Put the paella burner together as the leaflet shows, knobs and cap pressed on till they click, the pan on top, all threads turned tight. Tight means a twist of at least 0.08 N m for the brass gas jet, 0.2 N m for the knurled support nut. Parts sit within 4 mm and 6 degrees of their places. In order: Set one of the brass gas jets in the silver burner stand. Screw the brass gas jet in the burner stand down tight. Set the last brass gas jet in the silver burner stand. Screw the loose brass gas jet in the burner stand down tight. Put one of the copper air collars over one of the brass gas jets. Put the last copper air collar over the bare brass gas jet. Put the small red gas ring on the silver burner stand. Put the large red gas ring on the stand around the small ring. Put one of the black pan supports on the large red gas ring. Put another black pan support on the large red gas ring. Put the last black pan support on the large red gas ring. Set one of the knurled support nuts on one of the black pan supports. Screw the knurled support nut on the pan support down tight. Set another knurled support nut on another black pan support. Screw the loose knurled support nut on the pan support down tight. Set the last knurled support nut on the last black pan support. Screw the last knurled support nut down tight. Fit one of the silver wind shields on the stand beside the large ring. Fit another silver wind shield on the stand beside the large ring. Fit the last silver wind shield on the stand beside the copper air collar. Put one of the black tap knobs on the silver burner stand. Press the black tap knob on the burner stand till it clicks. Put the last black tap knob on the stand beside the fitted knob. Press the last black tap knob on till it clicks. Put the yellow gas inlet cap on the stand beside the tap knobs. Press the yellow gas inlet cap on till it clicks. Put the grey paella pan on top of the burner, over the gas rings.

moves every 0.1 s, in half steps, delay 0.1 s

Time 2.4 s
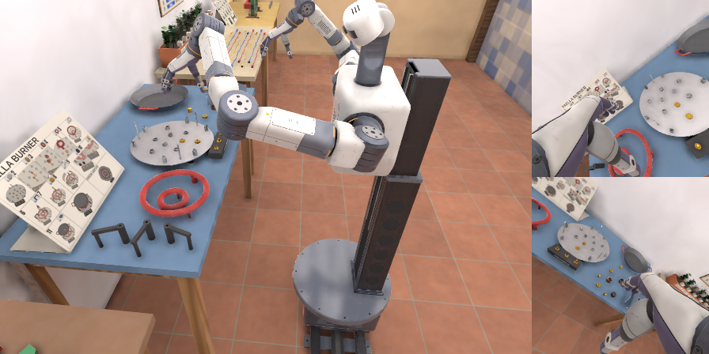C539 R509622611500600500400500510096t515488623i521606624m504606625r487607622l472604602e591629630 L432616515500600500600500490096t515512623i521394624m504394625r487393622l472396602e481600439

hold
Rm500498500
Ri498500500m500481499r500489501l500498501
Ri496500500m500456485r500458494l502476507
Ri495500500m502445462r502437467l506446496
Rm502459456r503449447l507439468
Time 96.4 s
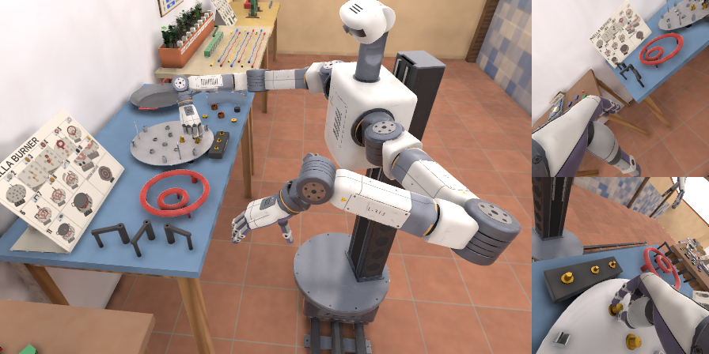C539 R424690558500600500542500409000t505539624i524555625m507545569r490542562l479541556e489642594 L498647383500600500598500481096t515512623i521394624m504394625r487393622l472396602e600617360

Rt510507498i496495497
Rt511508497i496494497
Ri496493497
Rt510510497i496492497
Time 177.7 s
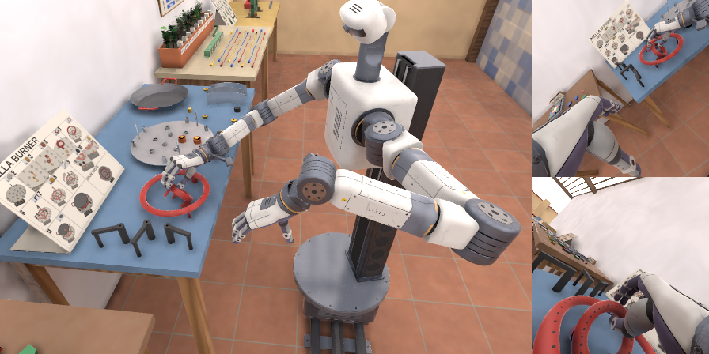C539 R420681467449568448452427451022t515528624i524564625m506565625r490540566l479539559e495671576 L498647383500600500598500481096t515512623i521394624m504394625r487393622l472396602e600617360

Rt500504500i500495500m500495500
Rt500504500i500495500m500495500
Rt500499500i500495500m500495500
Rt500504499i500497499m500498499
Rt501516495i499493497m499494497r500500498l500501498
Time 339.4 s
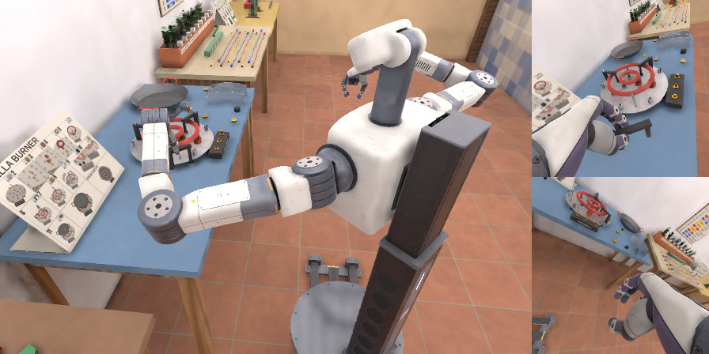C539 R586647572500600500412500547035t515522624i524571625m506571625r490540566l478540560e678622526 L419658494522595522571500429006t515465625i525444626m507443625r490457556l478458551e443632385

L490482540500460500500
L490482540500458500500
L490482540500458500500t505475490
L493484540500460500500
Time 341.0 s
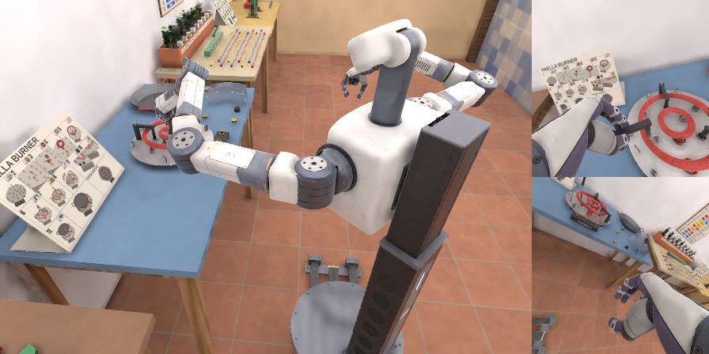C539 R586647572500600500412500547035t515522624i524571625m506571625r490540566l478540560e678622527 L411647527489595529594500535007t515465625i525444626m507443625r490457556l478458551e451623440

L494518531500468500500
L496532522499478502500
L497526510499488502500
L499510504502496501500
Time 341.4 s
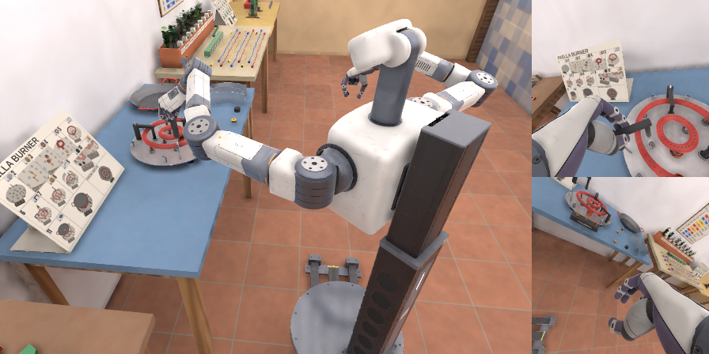C539 R586648572500600500412500547035t515522624i524571625m506571625r490540566l478540560e678622527 L410652532485595527588500548007t515465625i525444626m507443625r490457556l478458551e457623451

hold
L501496498
hold
hold
hold
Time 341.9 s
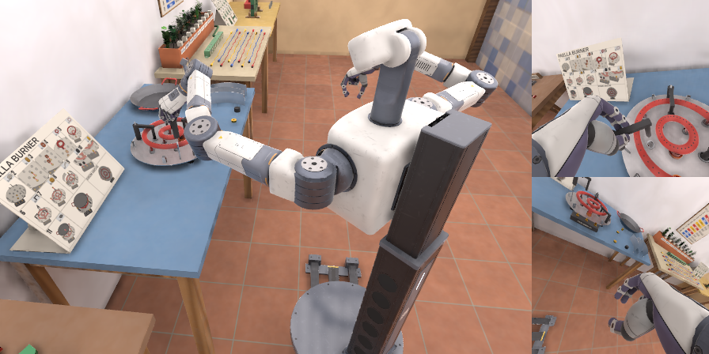C539 R586648572500600500412500547035t515522624i524571625m506571625r490540566l478540560e678622526 L410652532485595527588500548007t515465625i525444626m507443625r490457556l478458551e457623450

L500502497503500500500
L499506494504502501500
L498510493
L500510497
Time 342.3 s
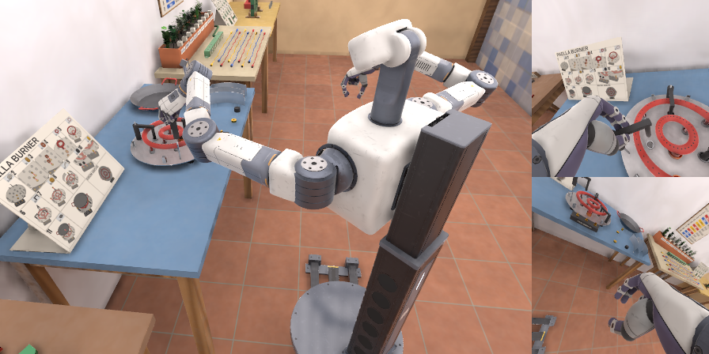C539 R586647572500600500412500547035t515522624i524571625m506571625r490540566l478540560e678622526 L410653531485594529588500547007t515465625i525444626m507443625r490457556l478458551e456625448

L501510498
L503510500
L500510500
L500508500
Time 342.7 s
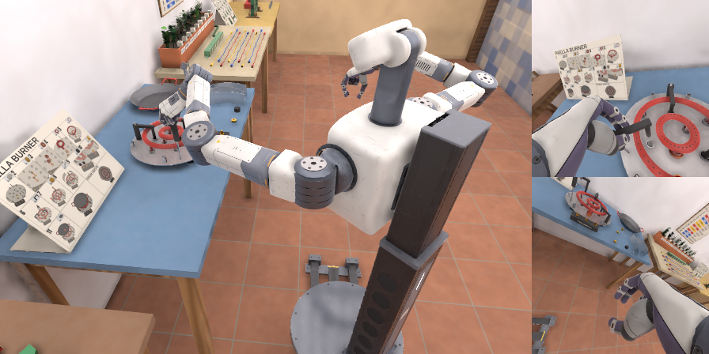C539 R586648572500600500412500547035t515522624i524571625m506571625r490540566l478540560e678622526 L410656531485594529588500547007t515465625i525444626m507443625r490457556l478458551e456626448

L500506500
L501506498
L501508498e497496498
L500510500
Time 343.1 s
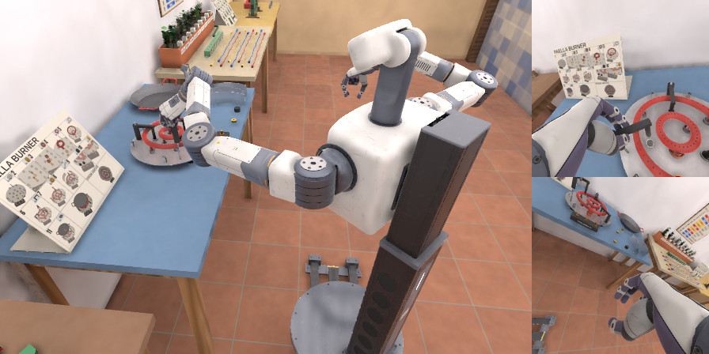C539 R586648572500600500412500547035t515522624i524571625m506571625r490540566l478540560e678622526 L410658531485594529588500547007t515465625i525444626m507443625r490457556l478458551e455627448

L500510500
L500510500
L503510500
L501510498
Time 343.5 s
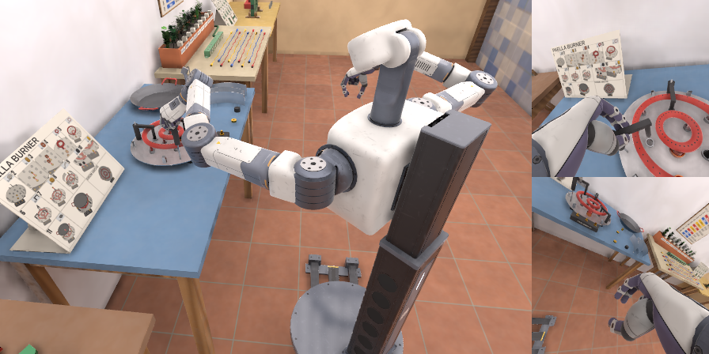C539 R586647572500600500412500547035t515522624i524571625m506571625r490540566l478540560e678622527 L410660531485594529588500547007t515465625i525444626m507443625r490457556l478458551e455628447

L501510498
L500510500
L500510500
L500510500
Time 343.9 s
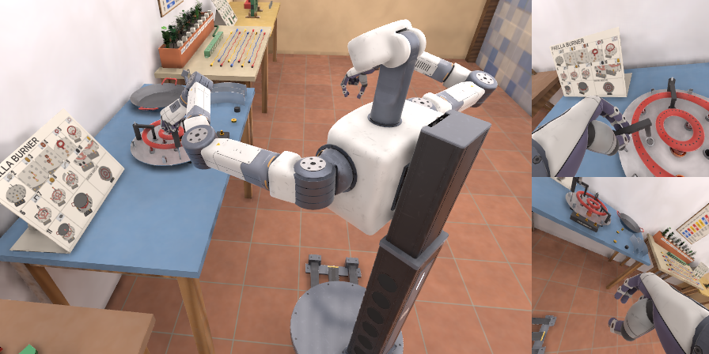C539 R586647572500600500412500547035t515522624i524571625m506571625r490540566l478540560e678622527 L410663531485594529588500547007t515465625i525444626m507443625r490457556l478458551e455629447

L500510500
L501510498
L503510500
L501510498m498512493
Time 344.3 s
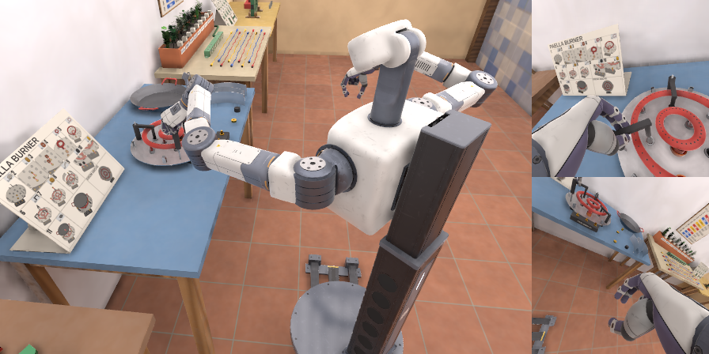C539 R586648572500600500412500547035t515522624i524571625m506571625r490540566l478540560e678622527 L410665531485594529588500547007t515465625i525444626m507443625r490457556l478458551e455630447

L500510500
L500510500
L500510500
L501510498
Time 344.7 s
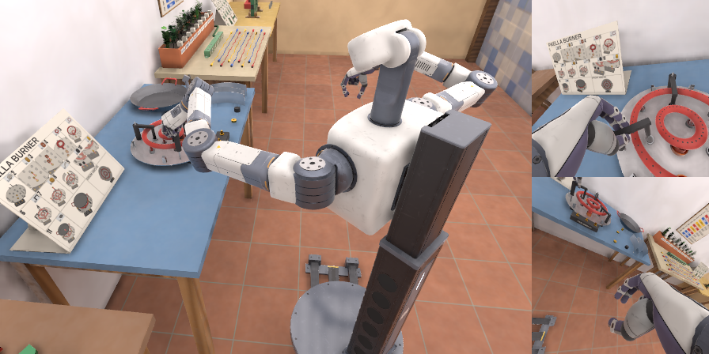C539 R586648572500600500412500547035t515522624i524571625m506571625r490540566l478540560e678622527 L410668531485594529588500547006t515465625i525444626m505444625r490457556l478458551e455632447

L501510498
L500510500
L502510501
L502510501
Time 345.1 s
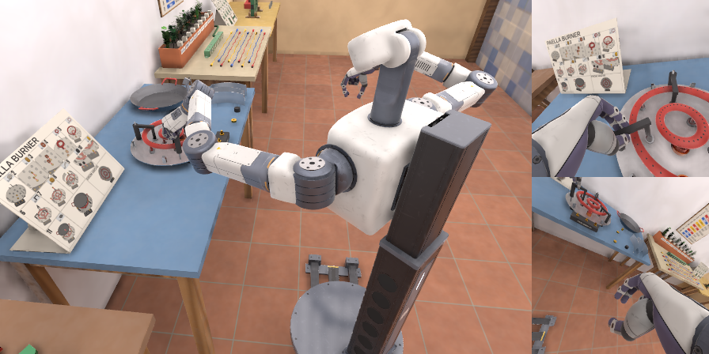C539 R586647572500600500412500547035t515522624i524571625m506571625r490540566l478540560e678622527 L409670531485594529588500547006t516465625i525444626m505444625r490457556l478458551e456633447

L501510498
L501512498
L501510498
L500510500t503475490i496514494m501511495
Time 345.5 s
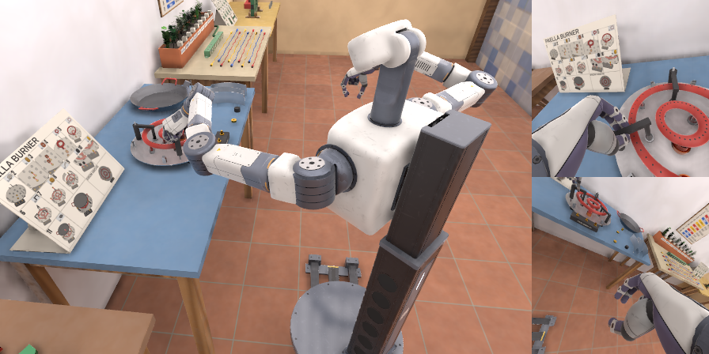C539 R586647572500600500412500547035t515522624i524571625m506571625r490540566l478540560e678622527 L410673531485594529588500547006t516465625i525444626m505444625r490457556l478458551e456634447

L500510500
L501510498
L503510500
L500510500
